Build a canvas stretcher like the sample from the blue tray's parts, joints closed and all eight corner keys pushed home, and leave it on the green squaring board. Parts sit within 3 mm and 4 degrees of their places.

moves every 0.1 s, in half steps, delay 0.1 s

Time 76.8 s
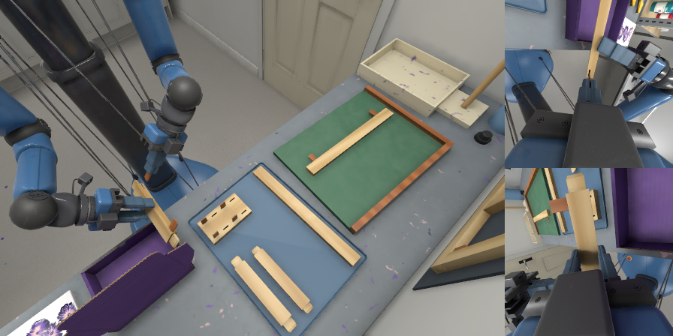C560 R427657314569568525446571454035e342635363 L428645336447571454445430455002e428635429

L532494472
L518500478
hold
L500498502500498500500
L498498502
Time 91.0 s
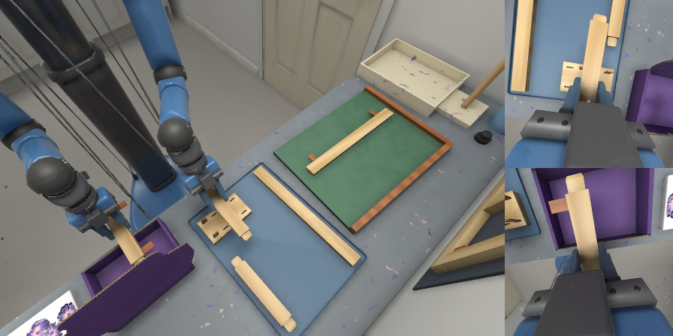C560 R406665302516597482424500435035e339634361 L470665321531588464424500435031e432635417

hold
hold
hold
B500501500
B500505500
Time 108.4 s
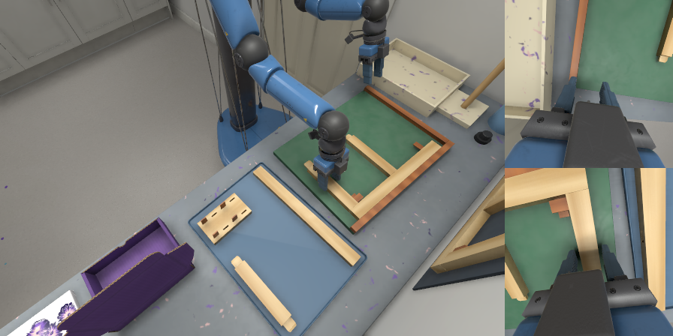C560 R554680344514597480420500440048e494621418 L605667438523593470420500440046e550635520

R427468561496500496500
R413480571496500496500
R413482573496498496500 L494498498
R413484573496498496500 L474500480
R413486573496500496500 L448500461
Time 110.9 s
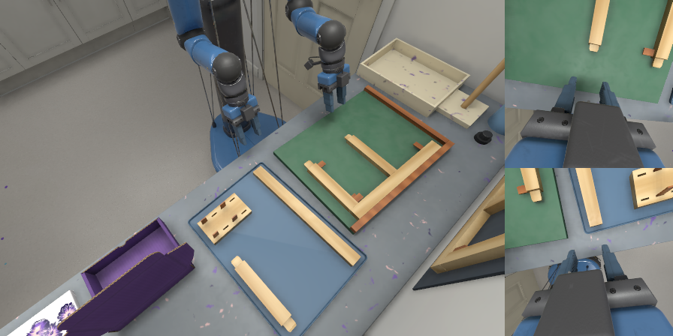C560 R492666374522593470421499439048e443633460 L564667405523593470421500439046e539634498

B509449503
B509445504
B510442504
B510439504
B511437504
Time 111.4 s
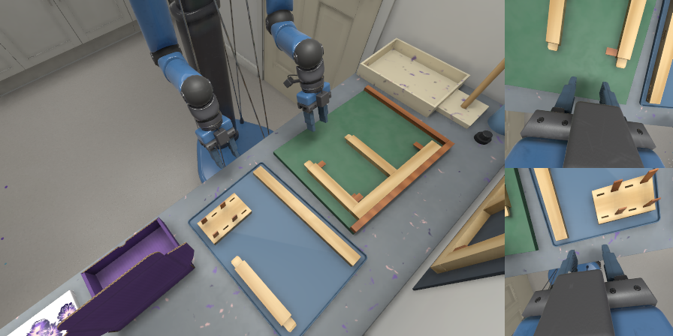C560 R474666353523593470421499438048e423633438 L546667384523593471421500438046e519634477

B511435504
B511435504
B511434504
B511434505
B511435504
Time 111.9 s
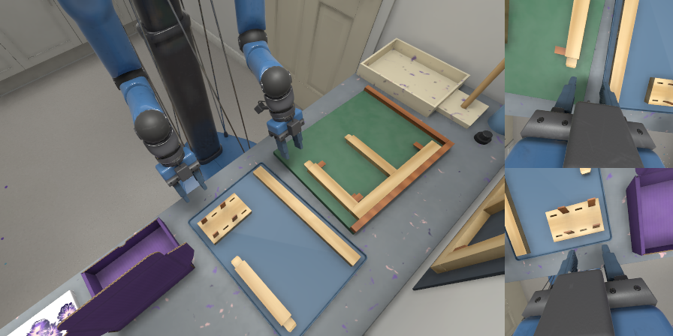C560 R451666326523593471422500437048e400633410 L523667359524593471422500437046e494634451

B510437504
B510439504
B510441504
B510444504
B509448503
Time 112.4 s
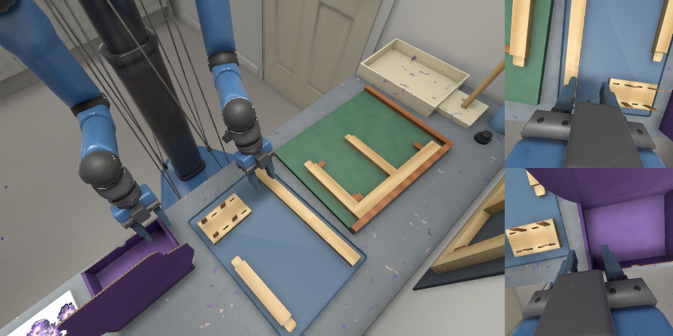C560 R428666297524593471424500436048e373633378 L499666331524593472423500436046e467634421

B508452503
B507457503
B506462503
B505467502
B505472502
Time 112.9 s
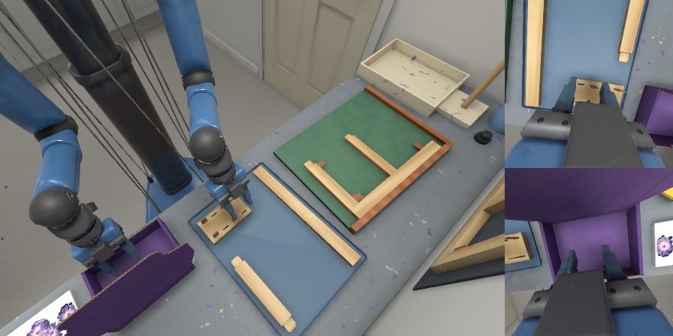C560 R415666280524593472424500435048e361633363 L485667315525593472424501435046e454634407

B504478501
B503484501
B501490501
hold
hold
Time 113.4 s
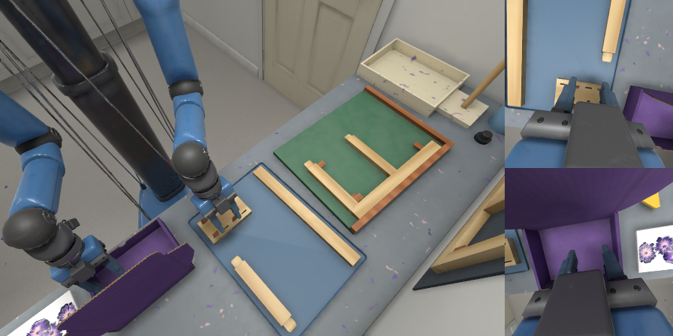C560 R408667271524593472425500434048e354633354 L478667306525593472424501434046e447634398

hold
hold
hold
hold
hold
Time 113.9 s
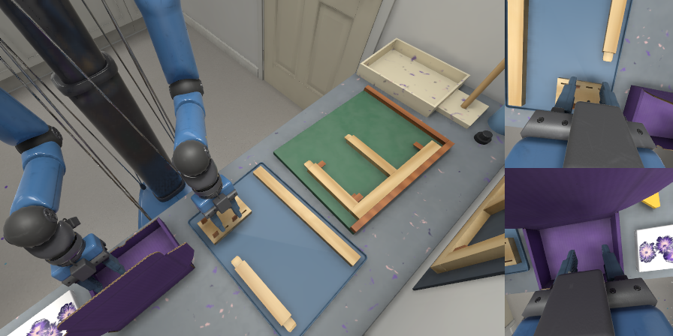C560 R408666272524593471425499434048e354633354 L479667307525593472424500434046e447634398

hold
hold
L520508464502500502504
L537518426506500506500
L549522401508498508500
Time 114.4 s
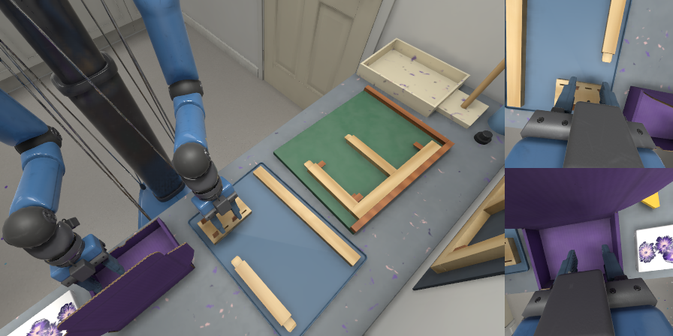C560 R408666272524593471425499434048e354633354 L481668302524593473424500435046e450633389

L551524393508498508500
L553524393508500506500
L549520401506500506500
L539514422504500506500
L529510444502500504500
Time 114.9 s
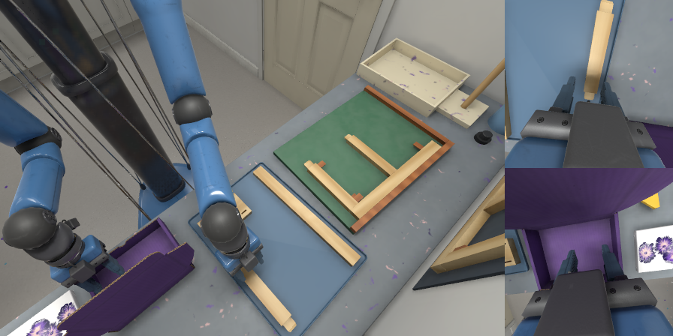C560 R408666272524593472425500434048e354633354 L493674276518596480425501434050e459622364

L516506470
L504502492500500500500
hold
hold
L498522498
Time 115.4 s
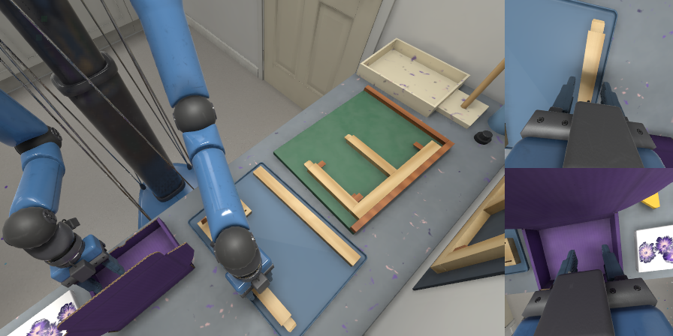C560 R408666272524593472425500434048e354633354 L497676268516597482425500434050e463615355

L498548496500498500500
L500552498
L500544500
L500534502
L500522502
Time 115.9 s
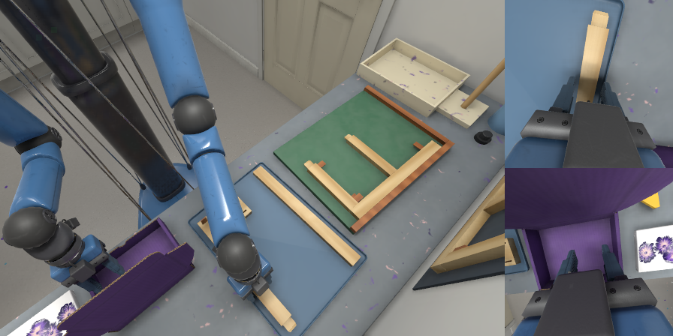C560 R408666272524593472425500434048e354633354 L497686268516597482426500433050e463613353

L500510500
hold
hold
hold
L498500502500500500460
L500500502500500500460
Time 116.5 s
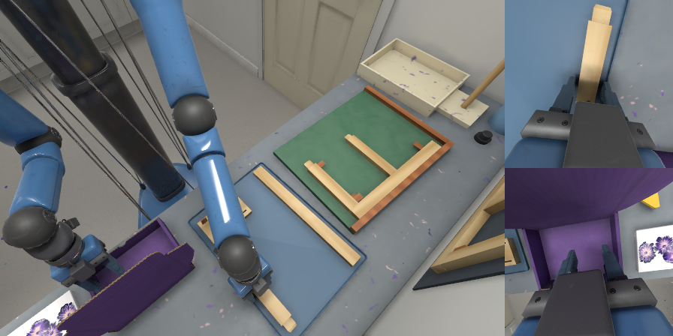C560 R408666272524593472425500434048e354633354 L497689268516597482426500433050e463612352

L500500500500500500460
hold
hold
L500498500500500500464
hold
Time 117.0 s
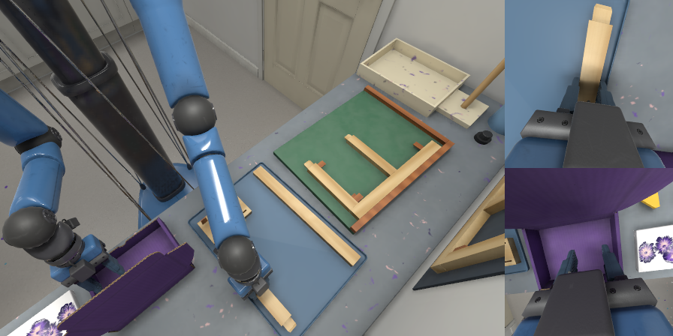C560 R408666272524593472425500434048e354633354 L497689268516597482426500433035e463612352

L500500502
hold
hold
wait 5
L500500498
hold
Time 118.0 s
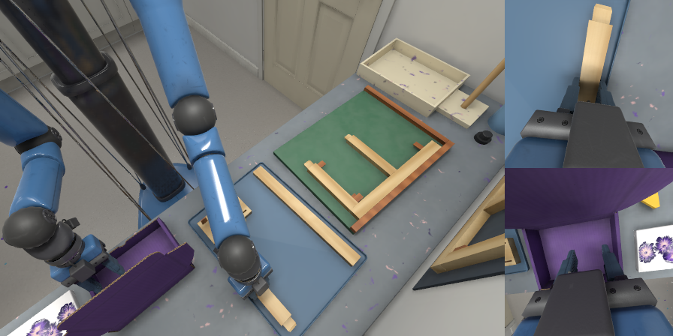C560 R408666272524593472425500434048e354633354 L497689268516597482426500433035e463612352

hold
hold
R500500500500500500474 L500462500
R502500506500496502500 L500424504500500502500
R518500532500478506500 L502408522494500506500
R537502560500456512500 L503414548490500512500
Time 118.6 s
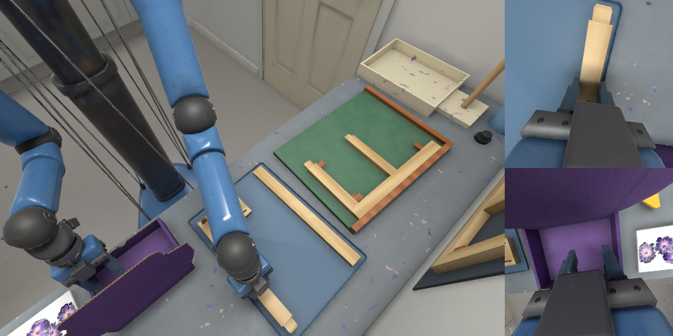C560 R408666272524593472425499433048e354633354 L497681268516597482426500433035e463614354

R549502579502440516500 L503440580484502518500
R555502589502434518500 L503466602478502524500
R559504589502430518500 L503482612476502528500
R563504583502430518500 L505482612476502528500
R571504571502430518500 L503482610478502526500
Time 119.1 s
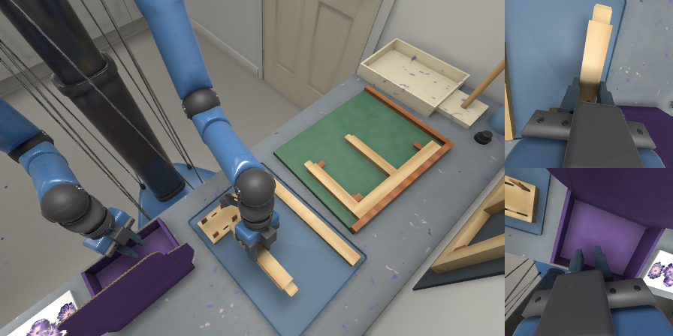C560 R423667295521597487478492403022e351634347 L498666293495593464428472437035e461630384

R579504561502430518500 L503480610478502526500
R587504551502430520500 L503480610476502528500
R593504545502430520500 L505480610476502528500
R593504541504432518500 L505480608478500526500
R582508537504440516500 L503480600478500524500
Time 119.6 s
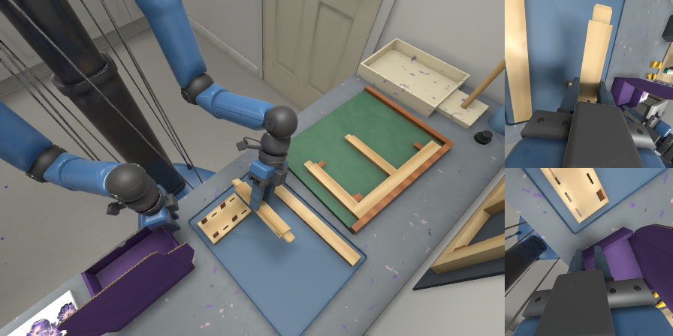C560 R444669308508600497538494408022e368635337 L499661320475581447436445446035e455634401

R556524525502458510500 L503484580482502518500
R528538514500478504500 L501488558488502514500
R508528504500492500500 L498492530
L498496508498500502500
hold
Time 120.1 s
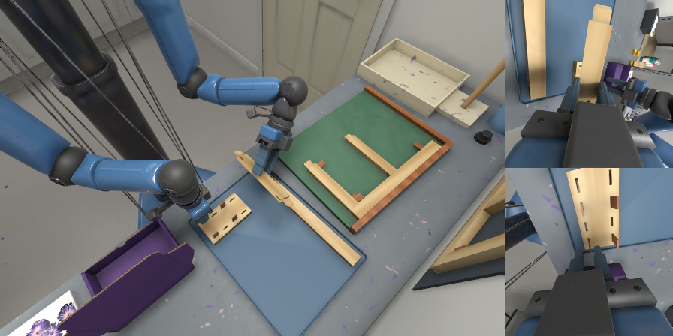C560 R457675314500600500567500426022e382633334 L500658339463568437446429455035e451635407

R500500500
hold
hold
R500518500500500502500
R500536500
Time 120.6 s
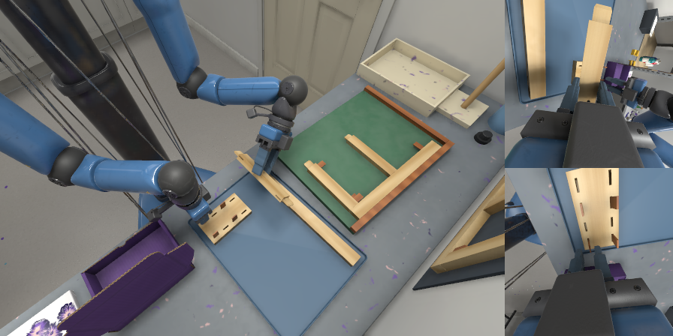C560 R457675314500600500567500425022e381633334 L500658339463568437446429455035e451635407

R500538500 L500500500
R500530500
R500516500
hold
hold
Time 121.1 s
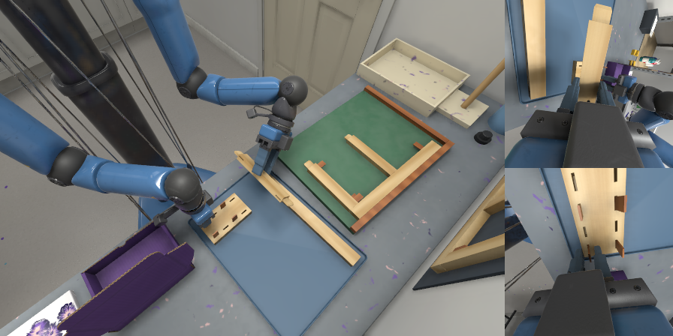C560 R457683314499600500567501425022e381633334 L500658339463568437446429455035e451635407

R500500500498500500478
hold
R498500500500500500500
hold
R500498500
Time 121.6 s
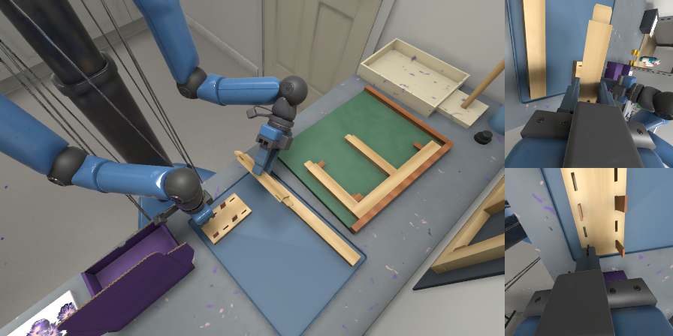C560 R457683314499600500567500425003e381633334 L500658339463568437446429455035e451635407

hold
hold
hold
R498478502
R500454502502502500500
R508428500506510498500
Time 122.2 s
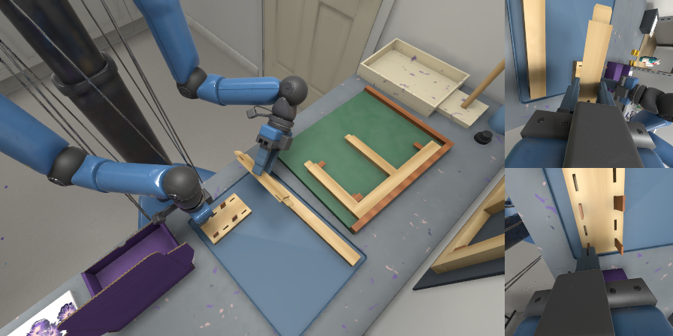C560 R457678315500600500566500425002e381633334 L500658339463568437446429455035e451635407

R520414500512522498500
R538428500522540496500
R554452497532554496500
R558464497536560498500
R558464497536560502500
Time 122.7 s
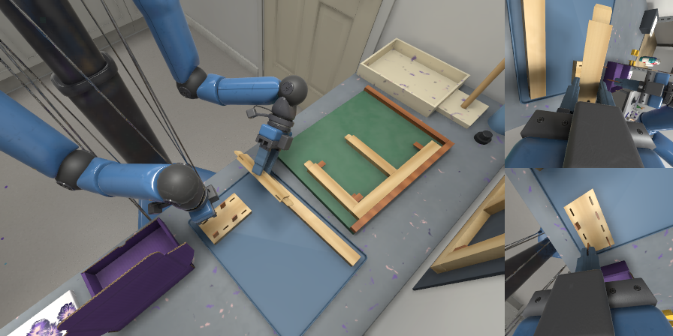C560 R467662314506598518538515409002e390630330 L500658339463568437446429455035e451635407

R558462497536560500500
R560462495536562498500
R562462495536562498500
R562460495536560496500
R562462493534562496500
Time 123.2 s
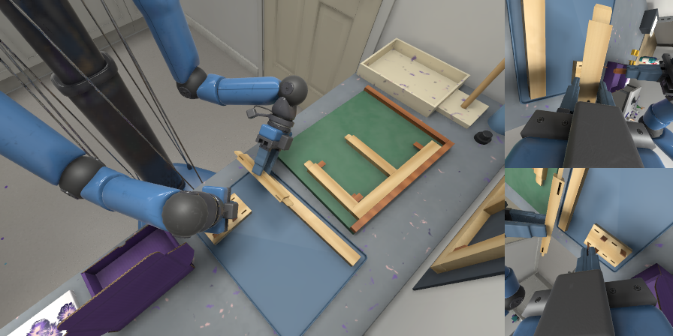C560 R483652313525587542484547413002e400626322 L500658339463568437446429455035e451635407

R562462491534562498500
R560464491534558498500
R558470493530554498500
R552494505520538498500
R540516517510518498500
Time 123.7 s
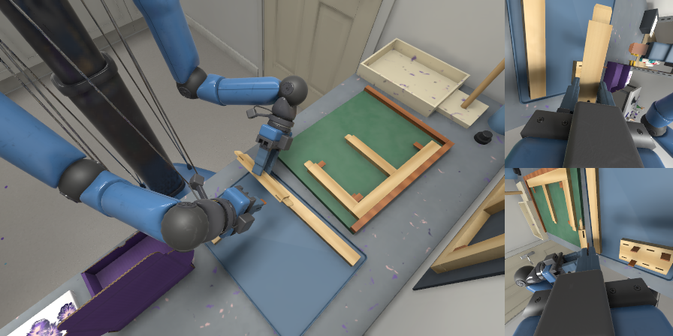C560 R500643311551573546448569450002e402624319 L500658339463568437446429455035e451635407

R522518514504508498500
hold
hold
hold
hold
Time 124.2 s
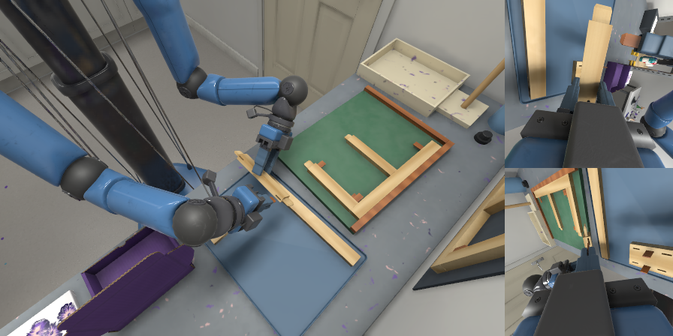C560 R504646313554571545446571455002e402624320 L500658339463568437446429455035e451635407

R504506506
R510512512
R510512512
R508510508
R506508504
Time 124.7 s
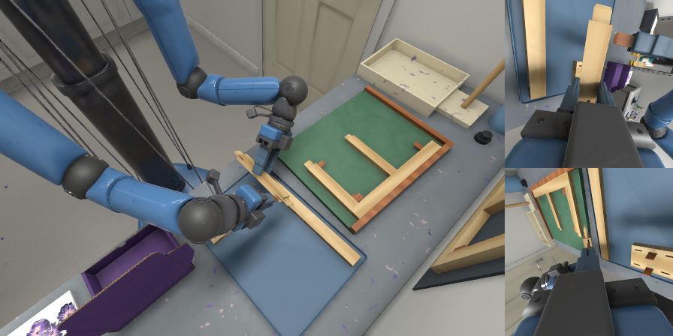C560 R506649315554571545446571455002e403624321 L500658339463568437446429455035e451635407

R504506504
R504506504
R504506506
R504506506 L500500500498502500500
R504506506 L500500500498504498500
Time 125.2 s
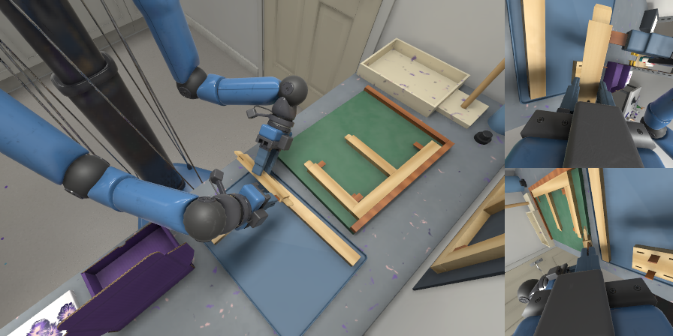C560 R507651316554571545446571454002e403624321 L501658339463568437446429455035e451635407

R506508506 L498498500496506498500
R506508506 L498496500494506498500
R506508506 L496496498494506498500
R504508506
hold
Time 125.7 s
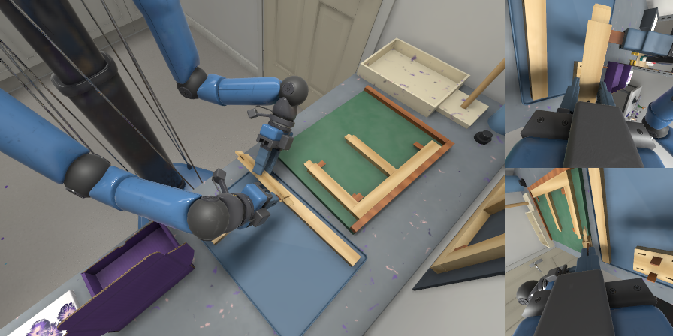C560 R508652317554571545446571454002e404623321 L501658339463568437445429456035e451635407

hold
R502504504
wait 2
R506508506
R508512510
R510514510
R510514510
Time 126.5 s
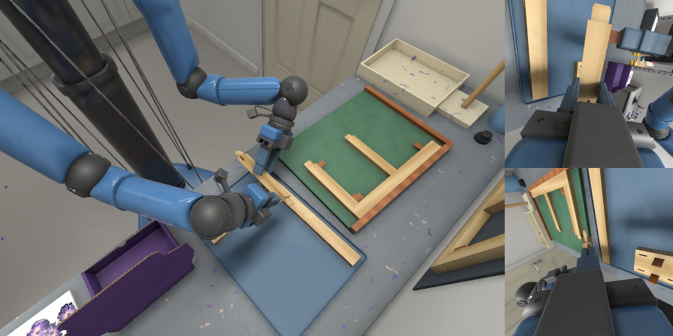C560 R510653318554571545446571454002e405623322 L501658339463568437445429456035e451635407

R508514510 L496494496494508498500
R508512510
hold
hold
R500502502 L494494496496504500500
R496496500 L494494496498502500500
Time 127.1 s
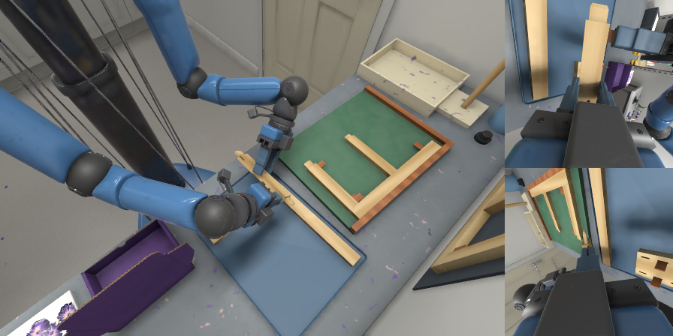C560 R511655319554571545446571454002e405623322 L501658339463568437444429456036e451635407

R494494498 L496494498498500502500
R494494496 L498496498500500502500
R496496498
hold
hold
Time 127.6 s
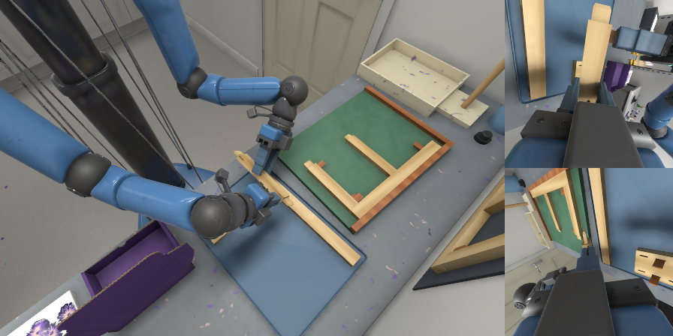C560 R509653318555571545446571455002e404623322 L500658339462568437445429456035e451635407

R498498500500498500520
hold
hold
hold
hold
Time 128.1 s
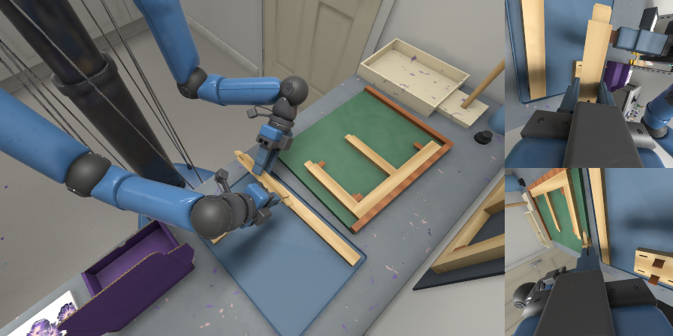C560 R509653318554571545446571454009e404623322 L500658339462568437445429456035e451635407

hold
hold
hold
R488484492
R474470482500498500500
R458472483492484502500
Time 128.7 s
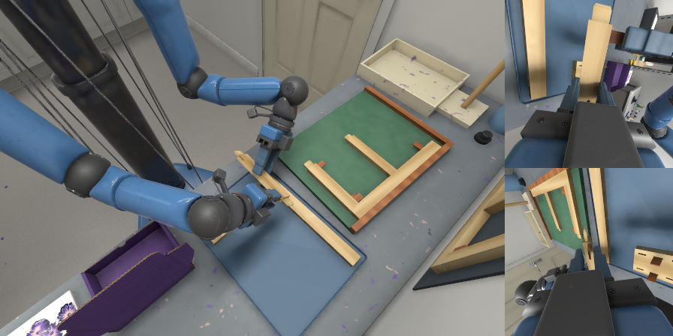C560 R507650316554571545446571454022e403624321 L501658339462568437445429456035e451635407

R448484491482468502500
R448504505472454502500
R450526517468444502500
R454532523466440502500
R454534523466440502500
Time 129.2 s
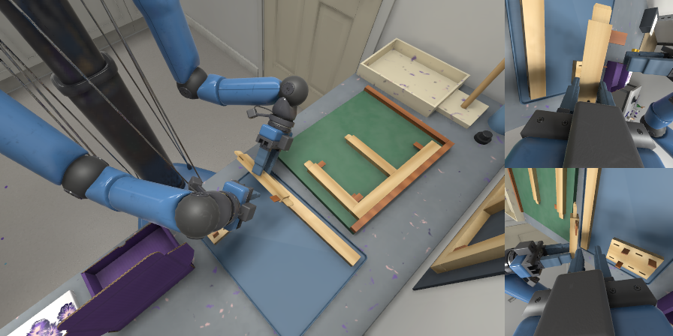C560 R493652318532583545473553420022e403624322 L500658339462568437445429456035e451635407

R454532521466440502500
R454532519466440502500
R454532517466442502500
R454532517466442504500
R456530517466440504500
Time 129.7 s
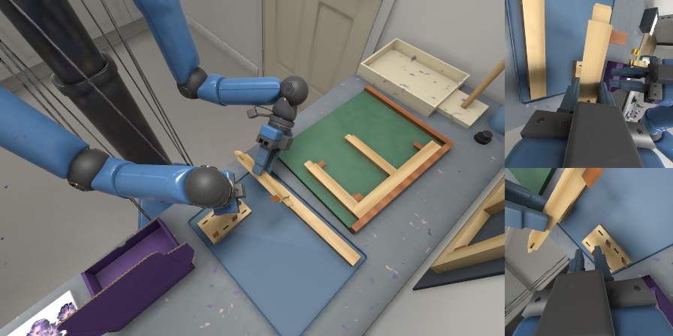C560 R482661322511595529518527405022e402626327 L500658339462568437445429456035e451635407

R458530517466442502500
R460532514468444502500
R464534512470450502500
R476542508480466500500
R488546504490484500500
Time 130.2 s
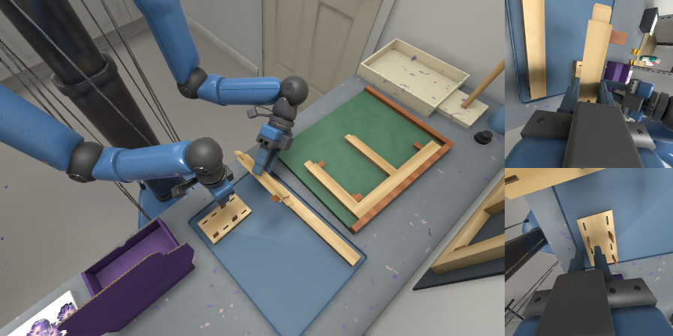C560 R471670326500600502563502422022e395629334 L500658339462568437445429456035e451635407

R496530500
R500510500500498500500
R502500500
hold
hold
hold
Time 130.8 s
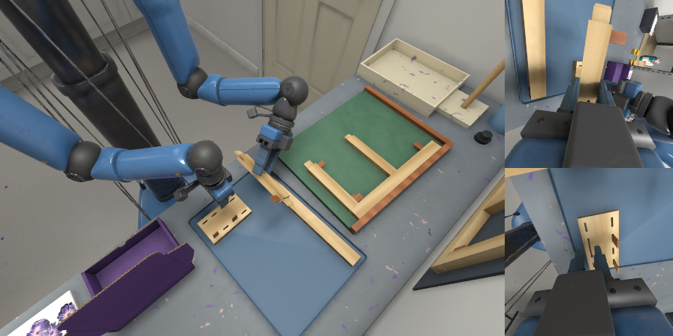C560 R471675327500600500567500425022e392630336 L500658339462568437445429456035e451635407

R500516500
R498534500
R498538500
R500530500
R500516500
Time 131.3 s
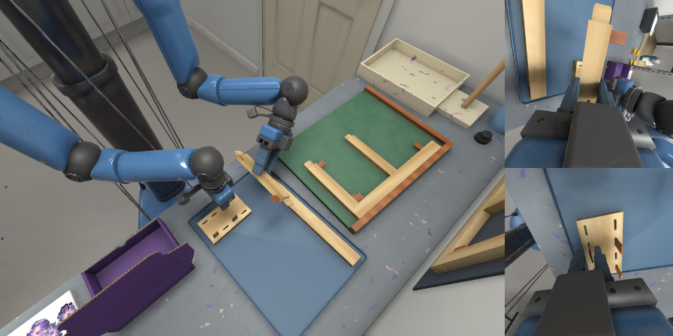C560 R471682326500600500566500425022e391630336 L500658339462568437445429456035e451635407

R498504500
hold
hold
R500500500500500500478
hold
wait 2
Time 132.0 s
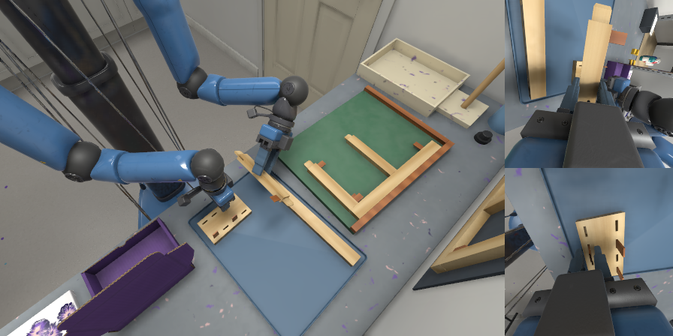C560 R470683326500600500566500425017e391631336 L500658339462568437445429456035e451635407

hold
hold
hold
hold
hold
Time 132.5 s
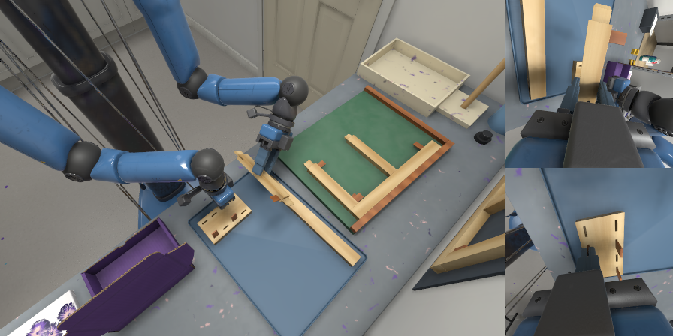C560 R470683326500600500566500425002e391631336 L500658339462568437445429456035e451635407

R500478500
R500452502502502500500
R500428504506510500500
R500414508512522500500
R500428516522540500500
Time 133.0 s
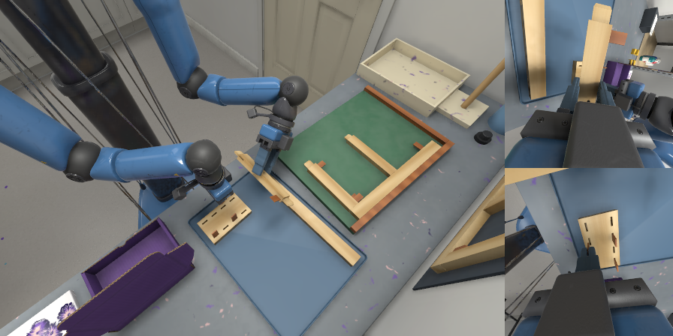C560 R471671327501600503562502422002e392630335 L500658339462568437445429456035e451635407

R502450522532554498500
R504462524536560498500
R506462524536560498500
R508462524536562498500
R508462524536562498500
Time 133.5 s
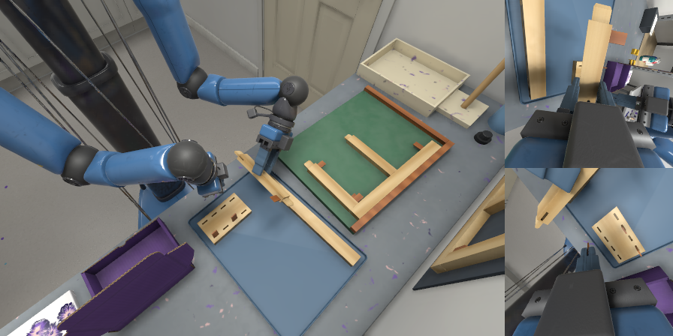C560 R472657334514594532510531405002e391630332 L500658339462568437445429456035e451635407

R508460522536560498500
R508460520534560498500
R508460520534562498500
R508460518536562498500
R510462518536558498500
